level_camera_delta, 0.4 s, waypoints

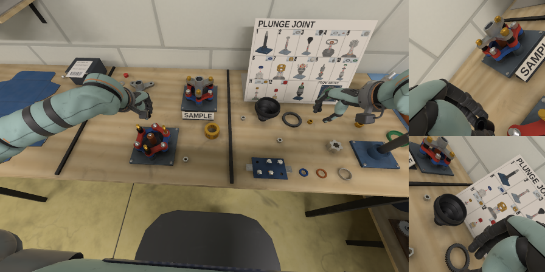R 344 380 303, 0 100 0, -28 0 96, 25, tips 13 21 105, 18 58 106, 4 58 105. L -196 430 351, 0 100 0, -16 0 -99, 13, tips 13 -25 105, 18 -51 106, 3 -50 106. Base. Camera 543, -1 86 52, 100 1 0

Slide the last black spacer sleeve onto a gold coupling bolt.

R501500500500500500501t500500500i500500500m500500500 L556489462500470499487t501490497i499506498m500504498 B500500500
